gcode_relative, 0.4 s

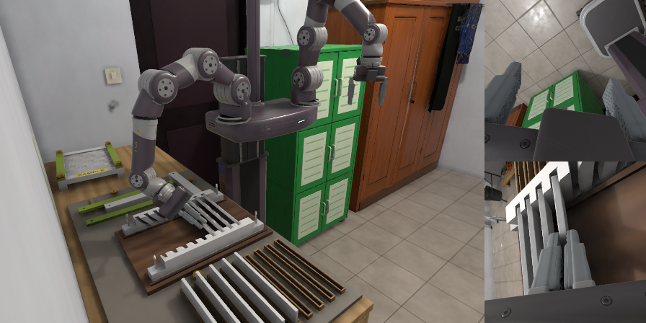R 255 -449 68, 64 49 -59, 0 -77 -64, 7. L 326 209 354, 0 0 -100, -71 -70 0, 94. Base. Camera 948 -782 592, -75 53 -39, 58 81 -2

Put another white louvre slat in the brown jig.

T1 G91 G1 X0.1 Y0.9 Z-1.1 A0.2 B0.1 C-0.1 S17.1
